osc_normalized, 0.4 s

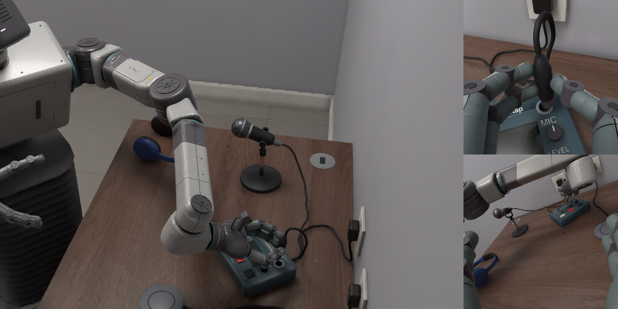R 542 -68 237, 45 89 -7, 80 -44 -41, 126, tips 0 -75 146, 12 74 147, -12 74 147. L 871 343 108, 32 86 -39, 90 -40 -15, 12, tips 0 18 144, 12 -14 145, -12 -9 146. Camera 1549 -310 1088, -63 48 -61, 59 81 3

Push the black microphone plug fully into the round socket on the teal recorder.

[-0.001, 0.002, 0.002, 0.000, 0.000, 0.000, -1.00, 0.000, 0.000, 0.000, 0.000, 0.000, 0.000, 0.000, 0.000, 0.000, -0.001, -0.004, -0.057, 0.036, -0.011, -0.007, 1.00, 0.000, 0.000, 0.000, 0.000, 0.000, 0.000, 0.000, 0.000, 0.000]
